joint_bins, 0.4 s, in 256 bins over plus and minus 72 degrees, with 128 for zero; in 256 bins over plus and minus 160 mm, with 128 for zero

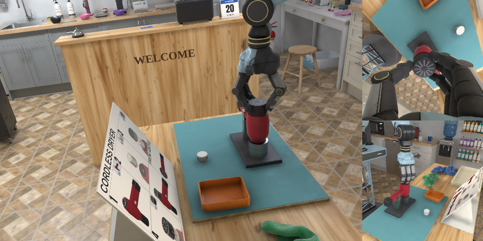R joints -9 30 -21 105 13 48 11, 695 -81 212, 0 -1 -100, 88 -48 0, 50, tips 0 -34 175, 30 23 176, 0 40 179, -30 27 177. Torso joints 574. Camera 861 810 634, 8 -88 -46, -99 -3 -10

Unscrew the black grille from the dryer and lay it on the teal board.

142 126 146 128 116 127 67 59 128 128 128 128 128 128 128 128 128 128 128 128 128
